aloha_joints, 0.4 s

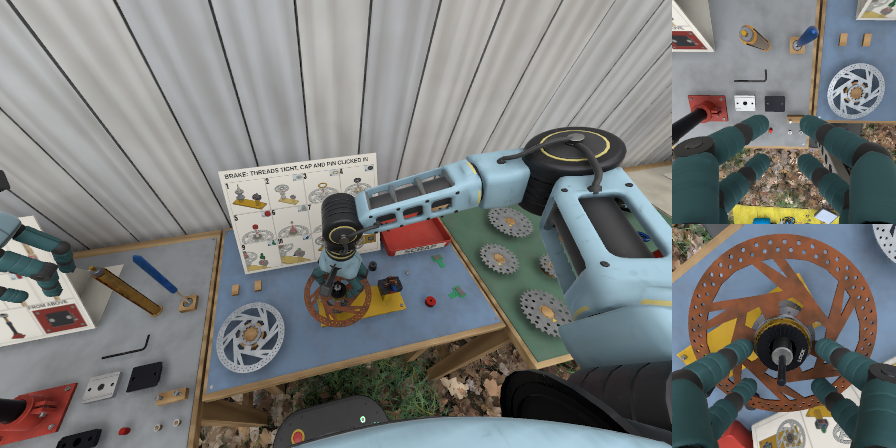R joints 96 32 -112 115 -93 71 -156, 386 -80 884, 0 0 -100, 53 85 0, 49, tips 19 -32 131, 19 33 131, -19 31 131, -19 -32 131. L joints 149 82 -127 119 -73 105 -53, 369 352 1098, 0 0 -100, 0 -100 0, 24, tips 19 20 131, 19 -20 131, -19 -20 131, -19 20 131. Torso joints 701. Base. Camera 130 -15 1398, 64 -14 -76, -21 -98 0
[2.594, 1.425, -2.214, 2.074, -1.274, 1.833, -0.928, 0.21, 0.019, 0.020, 0.131, 0.019, -0.020, 0.131, -0.019, -0.020, 0.131, -0.019, 0.020, 0.131, 1.680, 0.566, -1.951, 2.006, -1.628, 1.243, -2.726, 0.43, 0.019, -0.032, 0.131, 0.019, 0.033, 0.131, -0.019, 0.031, 0.131, -0.019, -0.032, 0.131, 0.701, 0.000, 0.000, 0.000]

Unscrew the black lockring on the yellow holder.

[2.592, 1.429, -2.217, 2.077, -1.278, 1.829, -0.929, 0.21, 0.019, 0.020, 0.131, 0.019, -0.020, 0.132, -0.019, -0.020, 0.132, -0.019, 0.020, 0.131, 1.661, 0.617, -1.945, 2.077, -1.667, 1.255, -1.712, 0.43, 0.019, -0.033, 0.131, 0.019, 0.032, 0.131, -0.019, 0.032, 0.131, -0.019, -0.032, 0.131, 0.702, 0.000, 0.000, 0.000]
